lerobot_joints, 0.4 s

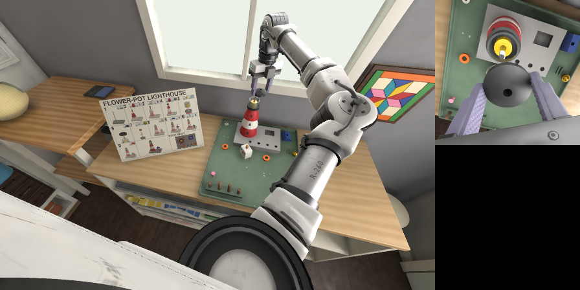R joints 28 101 -84 64 -83 100 2, 870 50 310, 0 -1 -100, 58 -82 1, 53. Torso joints 671. Base. Camera 242 24 696, 60 20 -78, 32 -95 0
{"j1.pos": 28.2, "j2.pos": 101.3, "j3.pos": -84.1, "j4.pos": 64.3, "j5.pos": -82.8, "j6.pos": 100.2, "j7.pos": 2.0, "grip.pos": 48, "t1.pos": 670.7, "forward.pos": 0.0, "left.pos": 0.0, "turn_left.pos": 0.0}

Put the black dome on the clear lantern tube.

{"j1.pos": 23.4, "j2.pos": 100.7, "j3.pos": -85.4, "j4.pos": 57.1, "j5.pos": -83.9, "j6.pos": 99.6, "j7.pos": -0.7, "grip.pos": 40, "t1.pos": 670.7, "forward.pos": 0.0, "left.pos": 0.0, "turn_left.pos": 0.0}
